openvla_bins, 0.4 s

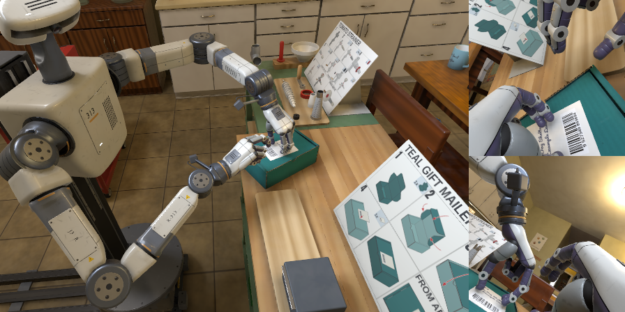R 82 -13 931, 74 3 67, 38 -84 -38, 46, tips 15 16 125, 23 77 125, 6 77 125, -10 40 66, -21 39 60. L 150 -37 1037, 10 71 70, -61 -51 61, 40, tips 15 -19 125, 23 -74 125, 6 -75 125, -10 -40 67, -21 -39 60. Base. Camera 763, -4 -75 -66

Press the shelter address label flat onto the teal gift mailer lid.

128 128 128 128 128 128 121 128 128 128 128 128 128 128 128 128 128 128 128 128 128 128 127 124 123 128 128 128 108 128 128 128 128 128 128 128 128 128 128 128 128 128 128 128 128 128 128
